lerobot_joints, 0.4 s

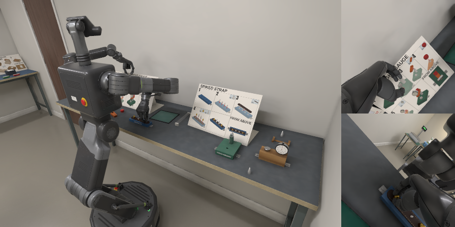R joints 73 16 -102 90 105 -93 -122, 300 -60 41, 0 -1 -100, -96 -28 0, 6, tips 15 36 125, 24 56 125, 6 57 125, -10 41 57, -21 41 52. L joints 100 63 -88 112 77 -68 38, 482 248 302, 0 0 -100, -97 26 0, 25, tips 15 -27 124, 24 -67 126, 6 -66 125, -10 -40 66, -21 -39 60. Torso joints 389. Base. Camera -546 -960 699, 70 55 -45, 59 -80 -7
{"right_j1.pos": 73.5, "right_j2.pos": 16.3, "right_j3.pos": -101.9, "right_j4.pos": 90.1, "right_j5.pos": 105.5, "right_j6.pos": -93.2, "right_j7.pos": -121.9, "right_grip.pos": 6, "right_thumb_x.pos": 14.9, "right_thumb_y.pos": 35.7, "right_thumb_z.pos": 124.9, "right_index_x.pos": 23.6, "right_index_y.pos": 56.3, "right_index_z.pos": 125.3, "right_middle_x.pos": 5.8, "right_middle_y.pos": 57.4, "right_middle_z.pos": 125.4, "right_ring_x.pos": -9.8, "right_ring_y.pos": 41.0, "right_ring_z.pos": 57.2, "right_little_x.pos": -21.4, "right_little_y.pos": 41.1, "right_little_z.pos": 51.8, "left_j1.pos": 100.5, "left_j2.pos": 62.7, "left_j3.pos": -88.3, "left_j4.pos": 112.1, "left_j5.pos": 76.6, "left_j6.pos": -68.0, "left_j7.pos": 37.7, "left_grip.pos": 26, "left_thumb_x.pos": 14.8, "left_thumb_y.pos": -26.9, "left_thumb_z.pos": 124.4, "left_index_x.pos": 23.6, "left_index_y.pos": -66.5, "left_index_z.pos": 125.7, "left_middle_x.pos": 6.3, "left_middle_y.pos": -66.2, "left_middle_z.pos": 125.3, "left_ring_x.pos": -9.6, "left_ring_y.pos": -40.0, "left_ring_z.pos": 65.6, "left_little_x.pos": -21.3, "left_little_y.pos": -39.0, "left_little_z.pos": 59.8, "t1.pos": 389.2, "forward.pos": 0.0, "left.pos": 0.0, "turn_left.pos": 0.0}

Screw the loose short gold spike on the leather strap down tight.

{"right_j1.pos": 69.1, "right_j2.pos": 32.2, "right_j3.pos": -96.8, "right_j4.pos": 99.6, "right_j5.pos": 107.2, "right_j6.pos": -68.2, "right_j7.pos": -85.3, "right_grip.pos": 0, "right_thumb_x.pos": 16.2, "right_thumb_y.pos": 48.0, "right_thumb_z.pos": 121.0, "right_index_x.pos": 22.6, "right_index_y.pos": 52.1, "right_index_z.pos": 124.1, "right_middle_x.pos": 5.5, "right_middle_y.pos": 51.8, "right_middle_z.pos": 122.8, "right_ring_x.pos": -10.2, "right_ring_y.pos": 42.1, "right_ring_z.pos": 55.9, "right_little_x.pos": -21.1, "right_little_y.pos": 41.0, "right_little_z.pos": 51.7, "left_j1.pos": 100.4, "left_j2.pos": 62.8, "left_j3.pos": -88.4, "left_j4.pos": 112.1, "left_j5.pos": 76.5, "left_j6.pos": -67.8, "left_j7.pos": 37.6, "left_grip.pos": 25, "left_thumb_x.pos": 14.6, "left_thumb_y.pos": -26.9, "left_thumb_z.pos": 124.3, "left_index_x.pos": 23.6, "left_index_y.pos": -66.6, "left_index_z.pos": 125.7, "left_middle_x.pos": 6.3, "left_middle_y.pos": -66.3, "left_middle_z.pos": 125.3, "left_ring_x.pos": -9.6, "left_ring_y.pos": -40.0, "left_ring_z.pos": 65.7, "left_little_x.pos": -21.1, "left_little_y.pos": -39.1, "left_little_z.pos": 59.9, "t1.pos": 390.1, "forward.pos": 0.0, "left.pos": 0.0, "turn_left.pos": 0.0}
